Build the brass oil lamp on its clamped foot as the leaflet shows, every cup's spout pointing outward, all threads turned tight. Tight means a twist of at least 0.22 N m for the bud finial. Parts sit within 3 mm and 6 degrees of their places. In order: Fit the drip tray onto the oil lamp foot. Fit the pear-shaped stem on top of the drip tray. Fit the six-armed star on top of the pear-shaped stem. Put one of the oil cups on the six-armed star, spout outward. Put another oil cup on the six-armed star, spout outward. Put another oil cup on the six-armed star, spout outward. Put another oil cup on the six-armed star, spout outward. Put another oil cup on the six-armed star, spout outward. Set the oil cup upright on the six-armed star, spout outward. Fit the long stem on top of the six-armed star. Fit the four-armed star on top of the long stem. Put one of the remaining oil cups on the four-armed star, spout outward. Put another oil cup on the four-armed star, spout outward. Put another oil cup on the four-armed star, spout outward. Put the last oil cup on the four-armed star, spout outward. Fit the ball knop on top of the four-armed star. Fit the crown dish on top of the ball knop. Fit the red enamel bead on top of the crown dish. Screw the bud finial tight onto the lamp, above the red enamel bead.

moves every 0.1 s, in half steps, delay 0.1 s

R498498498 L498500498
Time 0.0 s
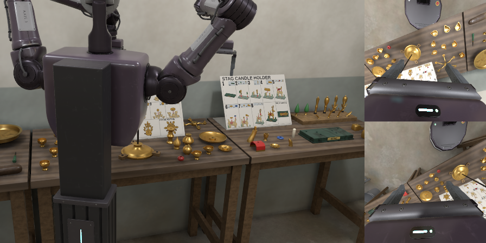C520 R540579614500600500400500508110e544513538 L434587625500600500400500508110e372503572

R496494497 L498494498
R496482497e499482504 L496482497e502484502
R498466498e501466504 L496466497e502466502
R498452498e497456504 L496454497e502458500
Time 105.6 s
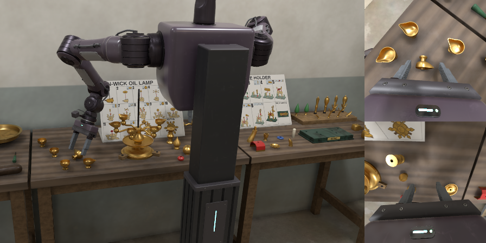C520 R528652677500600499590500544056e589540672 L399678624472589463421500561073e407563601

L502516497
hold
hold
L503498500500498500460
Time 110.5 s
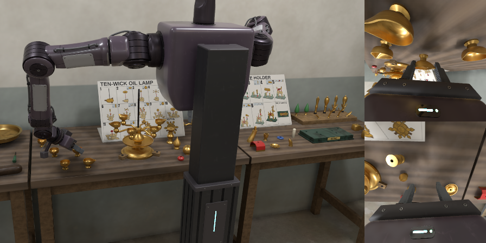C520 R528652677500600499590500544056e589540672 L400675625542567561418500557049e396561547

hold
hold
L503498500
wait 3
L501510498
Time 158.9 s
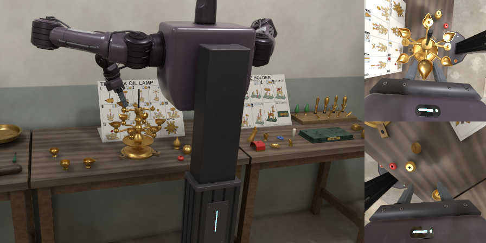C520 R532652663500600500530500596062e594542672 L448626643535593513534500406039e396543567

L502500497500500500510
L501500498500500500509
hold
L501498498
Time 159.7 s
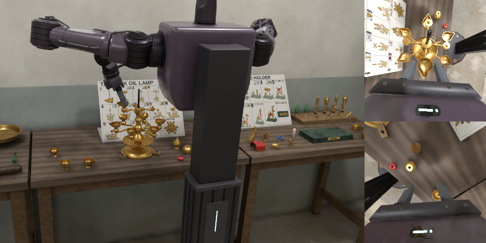C520 R532652663500600500530500596062e594542672 L447623642535593513534500406048e396543566

L469508478498500506500
L462530470496502509500
L456552461495504514500
L450570449494504518500
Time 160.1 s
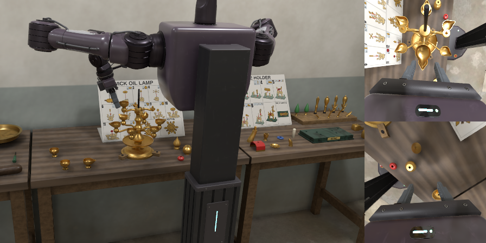C520 R532652663500600500530500596062e594542672 L439627637530595510533500406048e395544562

L447580437493504520509
L445588429495506521500
L446592424495508521500
L450592422495508521500
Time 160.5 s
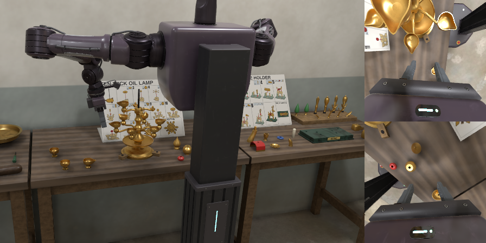C520 R532652663500600500530500596062e594542672 L427646623516599505529500404048e395549555

L457588430495508521500
L466578441494506518500
L476564455496504512500
L489546475500502507500
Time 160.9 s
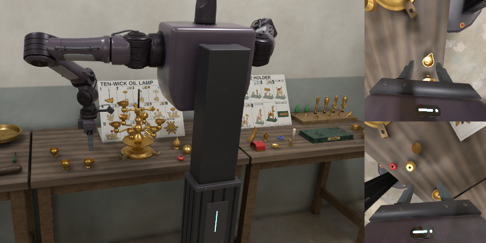C520 R532652663500600500530500596062e594542672 L418665609502600500524499403057e396553551

L495528489
L500510497
hold
hold
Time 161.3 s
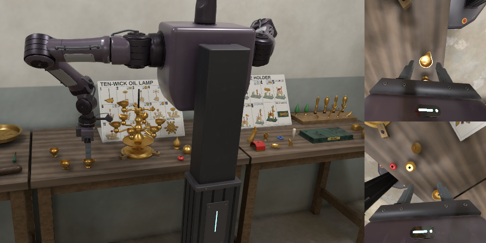C520 R532652663500600500530500596062e594542672 L416670606500600500523500403057e396555551

hold
hold
L503496500
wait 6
L501510496499502502500
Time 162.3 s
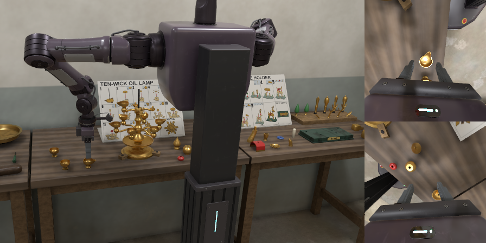C520 R532652663500600500529500596062e594542672 L416670606500600500523500403057e396555551

L499524494
L499532494500502500500
L501532498
L503524500
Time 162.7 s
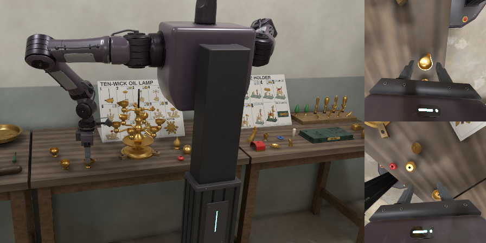C520 R532652663500600500529500596062e594542672 L416676606500600500522500402057e395556554

L501516498
L501508498
hold
hold
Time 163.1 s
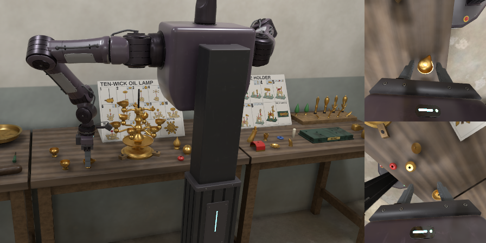C520 R532652663500600500530500596062e594542672 L416679606500600500522500402057e395557556

L503498500500500500473
hold
L501498498
hold
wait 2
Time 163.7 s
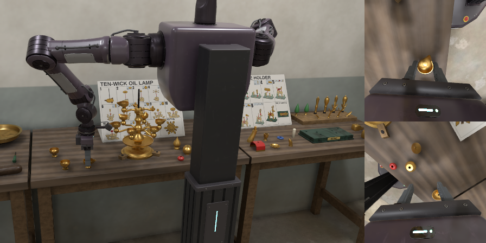C520 R532652663500600500530500596062e594542672 L416679606500600500522500402039e395557556

hold
hold
L503482502502498501500
L503462507502494501500
L502444521500482500500
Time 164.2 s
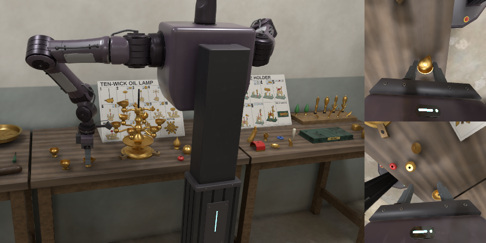C520 R532652663500600500530500596062e594542672 L416677606500600500523500403038e395557555

L502432538498468499500
L502422563499452502500
L503416581499436502500
L509414590500428500500
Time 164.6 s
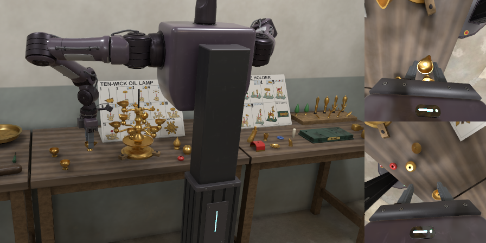C520 R532652663500600500530500596062e594542672 L416661617500600500551500414038e395554556

L515418592500424500500
L525420592500422500500
L536422590500422500500
L554424583500422500500e524454594
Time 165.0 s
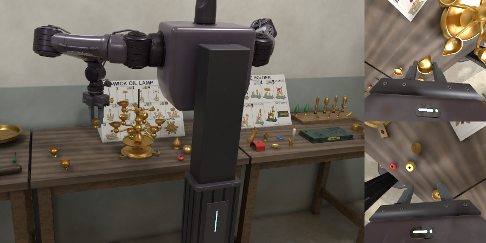C520 R532652663500600500530500596062e594542672 L419644638500600500590500456038e396550570

L570426577500424500500e534430596
L582426564500428500500e545422589
L593428549500430500500e552424579
L599432530500436500500e552430562
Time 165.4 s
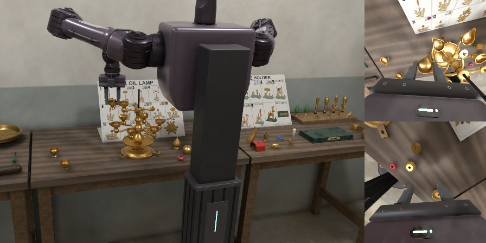C520 R532652663500600500530500596062e594542672 L435628654500600500599500511038e402537589

L602440516500446500500e550446553
L592462512500456500500e548458547
L577486513500466500500e545478547
L551508515500480500500e531500539
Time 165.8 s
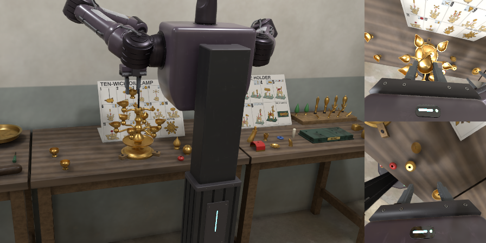C520 R533652663499600500529500596062e594542672 L456617658500600500588501548038e413524601

L528520513501492498500e519510528
L511514505
hold
hold
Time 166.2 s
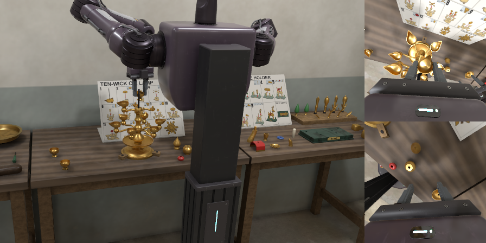C520 R533652664499600500529500596062e594542672 L462620661500600500585500553038e418524607

hold
hold
hold
L498500499
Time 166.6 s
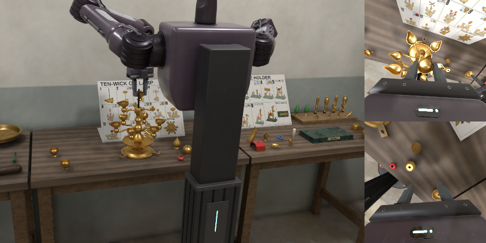C520 R533652663499600500530500596062e594542672 L462620661500600500585500553038e418524607

hold
L500500497500498500500
hold
hold
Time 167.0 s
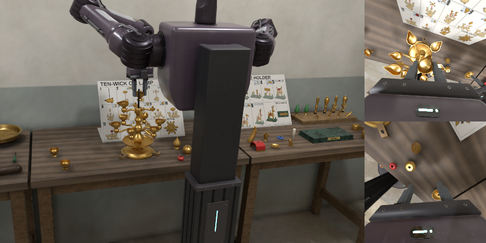C520 R533652663499600500530500596062e594542672 L462620661500600500584500554038e418524607

hold
L500498497
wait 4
L489500502
L477504508
L478508506
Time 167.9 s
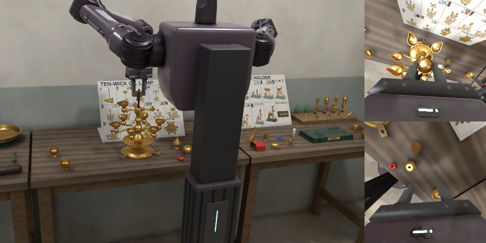C520 R533652663499600500530500596062e594542672 L460621662500600500585500553038e417525607

L483510503
L493508500
L498508499
L501508498
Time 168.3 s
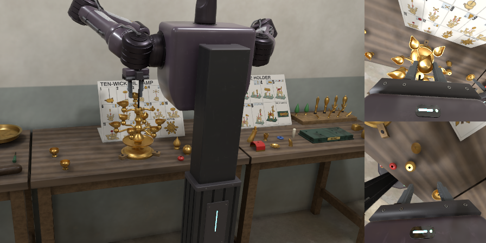C520 R532652663499600500530500596062e594542672 L457623663500600500584500554038e416526606

L502510497
L500512497
L498512496
hold
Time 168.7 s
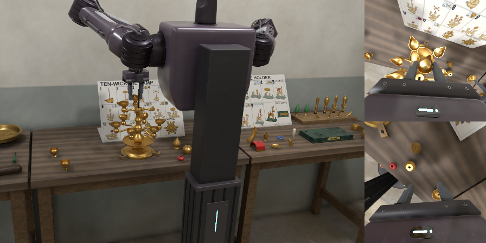C520 R533652663499600500530500596062e594542672 L457626663500600500584500553038e416527607

L500500497
hold
hold
L501498498500502500510
hold
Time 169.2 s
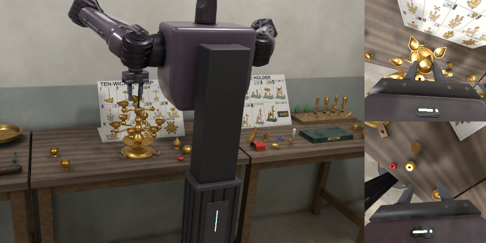C520 R533652663499600500530500596062e594542672 L457626663500600500585500553038e416528607

hold
hold
L501498496
hold
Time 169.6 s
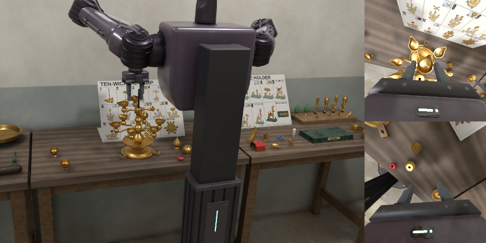C520 R533652663499600500530500596062e594542672 L457626663500600500585500553048e416528607

L500496497
L501482498
L501466498
L498452496
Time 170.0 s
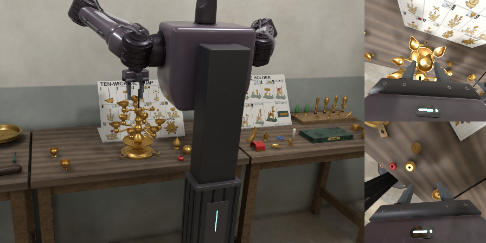C520 R533652663499600500530500596062e594542672 L457624663500600500585500553048e416527607

L491448491
L474468481500502500500
L453498469500506500500
L430526460500508500500e466510455
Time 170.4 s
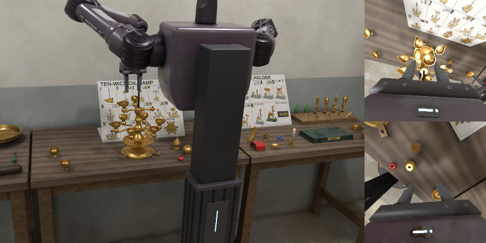C520 R533652663499600500529500596062e594542672 L453616660500600500586500552048e414523602

L415544451500510500509e461518448
L407554448500510500500e461526445
L404558448500510500500
L401562453502510501500e464550444
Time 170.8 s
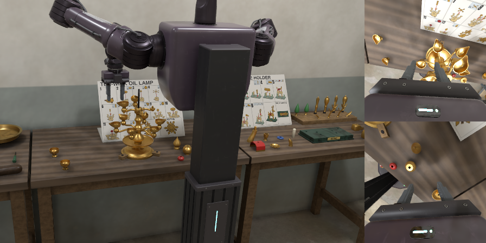C520 R532652663499600500529500596062e594542672 L434626650501600500589500545055e405527590

L401566456502510501500e466558444
L400568458499508502500e473560451
L401566463499508502500e480558459
L401566466502508501500e487552466
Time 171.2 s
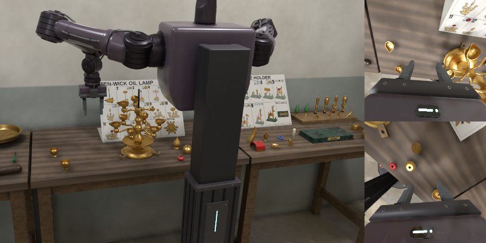C520 R532652663499600500530500596062e594542672 L411641641500600500592500539057e398539576

L401568466502508501500e491544471
L402568462502508501500e496540482
Re497502500 L405566461500510503500e497536490
L416562462500510503500
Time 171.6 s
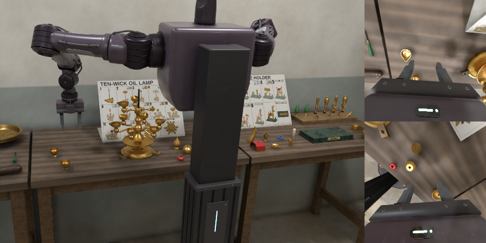C520 R532652663500600500530500596062e594542672 L389657633500600500594500533057e395549569

L432556468500510500500
L456544478
L479534488502504501500
L494516495
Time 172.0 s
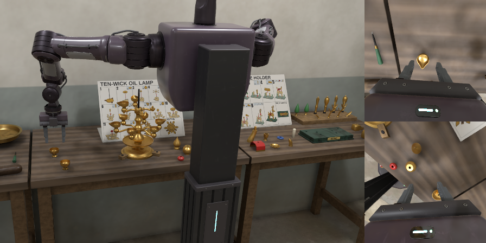C520 R532652663500600500529500596062e594542672 L375669627500600500596500527057e396554570

hold
hold
L503498500
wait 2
L506496499
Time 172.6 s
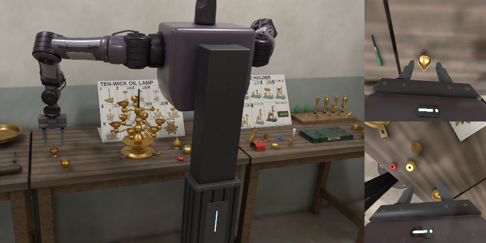C520 R532652663500600500530500596062e594542672 L375670627500600500596500526057e396555570

hold
hold
hold
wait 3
L500510497
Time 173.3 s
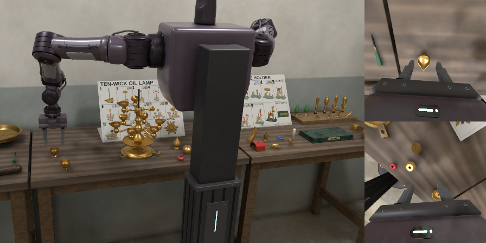C520 R532652663500600500530500596062e594542672 L375670627500600500596500526057e396555570

L498524496500498500500
L499532494
L501532498
L501524498
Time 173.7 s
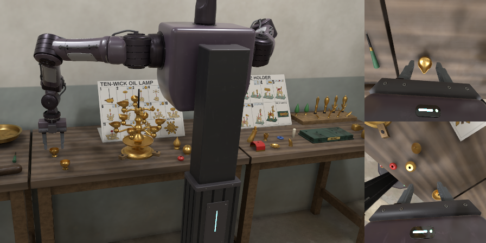C520 R532652663500600500530500596062e594542672 L374676626500600500596500527057e396557572

L503516500
hold
L504500498
L503498500499500502473
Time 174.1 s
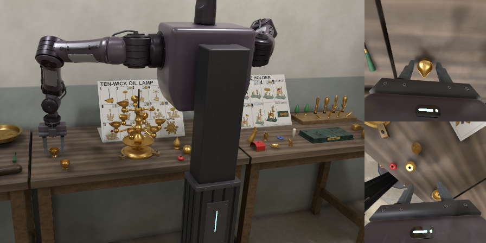C520 R532652663500600500529500596062e594542672 L374679626500600500596500527057e397560574

hold
hold
hold
hold
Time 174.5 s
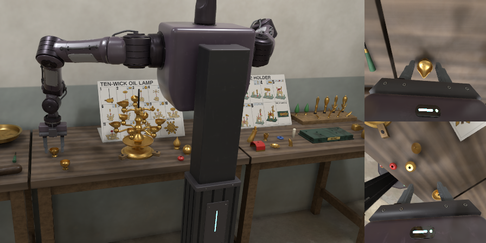C520 R532652663500600500530500596062e594542672 L374679626500600499596501527047e397560574

hold
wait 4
L502496497
hold
hold
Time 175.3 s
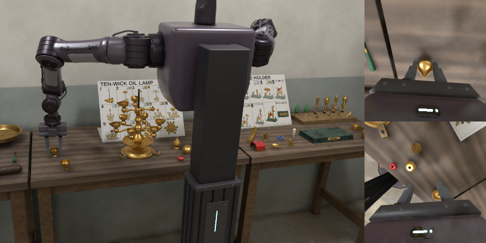C520 R532652663500600500529500596062e594542672 L374679626500600499596501527039e397560574

hold
L506480499
L516460499
L540440496500502500500
L568426495500504500500
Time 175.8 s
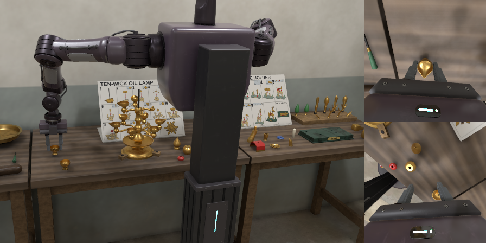C520 R532652663500600500529500596062e594542672 L375675626499600500596501527039e396558572

L593422493500506500500
L611426493e496476468
L617430495498504499500e500480483
L620432498e501484498
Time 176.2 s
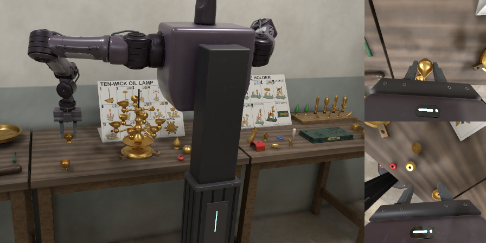C520 R532652663500600500530500596062e594542672 L394659625499600500597501524039e395552561

L621436496498500499500e500486510
L622438499498498499500e500484524
L624438503498496499500e502480548
L624438506498494499500e507476566
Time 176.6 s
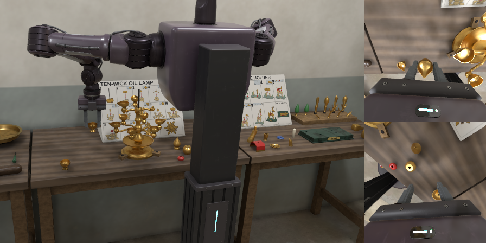C520 R532652663500600500530500596062e594542672 L420645625499600500597501523039e395548561

L623436507498494499500e513458581
L621432510500492500500e525434592
L614424513500490500500e538416591
L607422513498490499500e550406581
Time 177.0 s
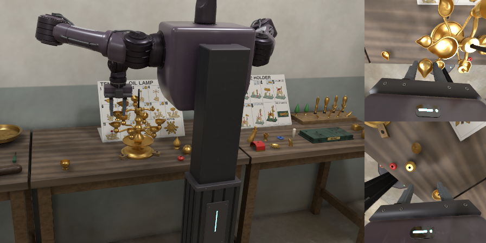C520 R532652663500600500530500596062e594542672 L446631627499600501596501528039e398539578

L593438511498492499500e554420569
L579462510498494499500e548450559
L557494506500496497500e534484549
L535516503
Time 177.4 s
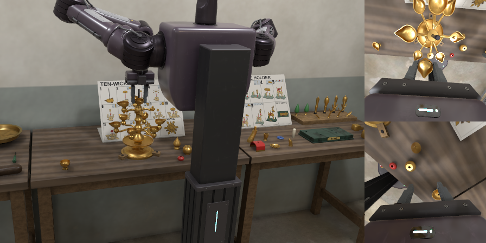C520 R533652663499600500530500596062e594542672 L467618630499600500594501534039e409522593

L517516500
hold
hold
hold
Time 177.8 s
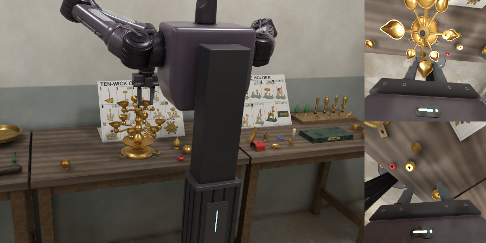C520 R532652663500600500529500596062e594542672 L471620631500600500594500535039e412523598

hold
hold
L498500499
L497500500
